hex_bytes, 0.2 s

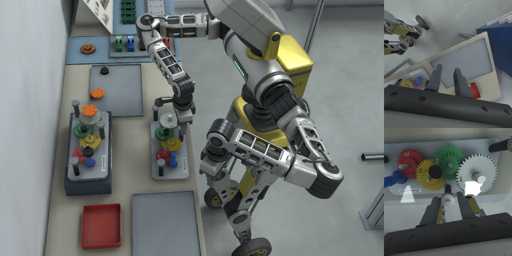R 26 1318 1137, 0 100 0, -26 0 97, 38. L 121 1139 786, 0 100 0, -54 0 -84, 26. Base. Camera 2261, 4 76 65, 100 -5 0

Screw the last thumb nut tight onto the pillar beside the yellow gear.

8008008007FD7FE2F3A74800800800800800800C34800800800
